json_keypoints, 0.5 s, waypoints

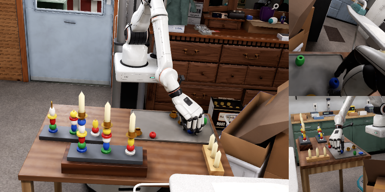R 614 232 27, -9 11 -99, 71 71 2, 22, tips 21 36 176, 22 97 178, 9 62 106, -14 57 94, -30 55 84. Camera 1935 -219 874, -88 14 -45, 12 99 8
{"arm": {"points": [624.6, 219.1, 145.3, 599.6, 217.7, 26.1, 629.1, 247.2, 26.9], "thumb": [21.2, 36.2, 176.3], "index": [21.8, 97.0, 178.1], "middle": [9.2, 61.6, 105.6], "ring": [-14.2, 57.0, 93.8], "little": [-30.0, 55.5, 84.2]}}

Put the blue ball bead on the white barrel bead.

{"arm": {"points": [624.4, 219.0, 145.6, 602.3, 220.5, 26.4, 626.3, 244.5, 27.1], "thumb": [21.3, 41.4, 176.3], "index": [21.2, 89.5, 178.2], "middle": [9.1, 61.7, 105.9], "ring": [-14.3, 57.1, 94.0], "little": [-30.3, 56.3, 84.2]}}
